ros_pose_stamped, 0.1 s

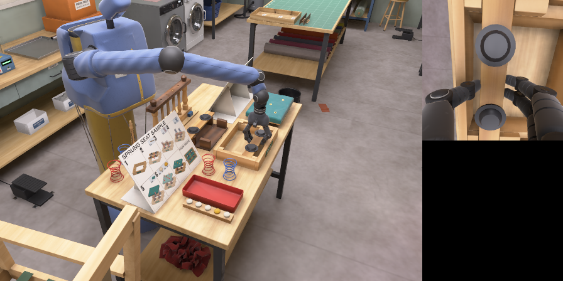R 858 274 922, -1 0 -100, -95 -30 1, 43, tips 0 -34 176, 15 32 178, -15 32 177. Base. Camera 1687 -983 1992, -55 60 -58, 74 68 0
pose: {position: {x: 0.8583, y: 0.2742, z: 0.9223}, orientation: {x: 0.805, y: -0.593, z: -0.002, w: 0.004}}
gripper: {position: 0.0434}
thumb: {thumb_x: 0.0000, thumb_y: -0.0335, thumb_z: 0.1759}
index: {index_x: 0.0152, index_y: 0.0324, index_z: 0.1776}
middle: {middle_x: -0.0152, middle_y: 0.0323, middle_z: 0.1774}
base: {forward: 0.0000, left: 0.0000, turn_left: 0.000}

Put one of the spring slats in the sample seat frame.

pose: {position: {x: 0.8584, y: 0.2746, z: 0.9222}, orientation: {x: 0.805, y: -0.593, z: -0.002, w: 0.005}}
gripper: {position: 0.0435}
thumb: {thumb_x: 0.0000, thumb_y: -0.0352, thumb_z: 0.1759}
index: {index_x: 0.0152, index_y: 0.0341, index_z: 0.1777}
middle: {middle_x: -0.0152, middle_y: 0.0340, middle_z: 0.1776}
base: {forward: 0.0000, left: 0.0001, turn_left: 0.000}
